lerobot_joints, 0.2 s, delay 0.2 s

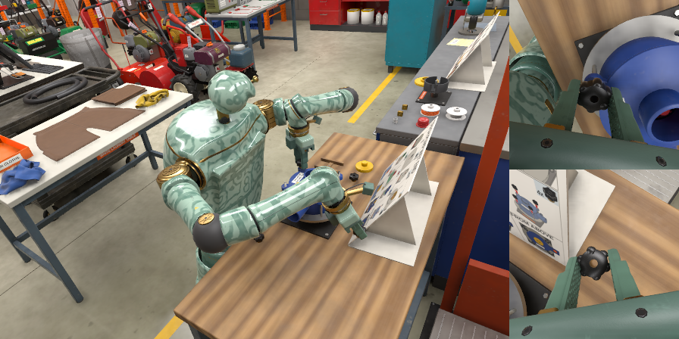R joints 113 33 -89 92 -113 82 -8, 619 -84 988, 33 33 -89, 71 -71 0, 32. L joints 110 33 -67 134 -117 133 115, 334 117 1006, 0 1 -100, 85 -52 0, 32. Torso joints 214. Base. Camera 864 -778 1717, -53 63 -57, 82 56 -13
{"right_j1.pos": 113.5, "right_j2.pos": 32.5, "right_j3.pos": -88.5, "right_j4.pos": 91.7, "right_j5.pos": -112.5, "right_j6.pos": 82.4, "right_j7.pos": -8.1, "right_grip.pos": 29, "left_j1.pos": 109.7, "left_j2.pos": 32.8, "left_j3.pos": -67.0, "left_j4.pos": 134.2, "left_j5.pos": -116.6, "left_j6.pos": 133.1, "left_j7.pos": 114.9, "left_grip.pos": 29, "t1.pos": 213.5, "forward.pos": 0.0, "left.pos": 0.0, "turn_left.pos": 0.0}

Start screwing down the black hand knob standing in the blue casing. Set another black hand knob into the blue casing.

{"right_j1.pos": 122.1, "right_j2.pos": 33.7, "right_j3.pos": -84.9, "right_j4.pos": 103.6, "right_j5.pos": -110.7, "right_j6.pos": 90.8, "right_j7.pos": 0.2, "right_grip.pos": 20, "left_j1.pos": 109.7, "left_j2.pos": 32.7, "left_j3.pos": -66.8, "left_j4.pos": 134.3, "left_j5.pos": -116.7, "left_j6.pos": 133.0, "left_j7.pos": 115.1, "left_grip.pos": 20, "t1.pos": 213.5, "forward.pos": 0.0, "left.pos": -0.1, "turn_left.pos": 0.0}
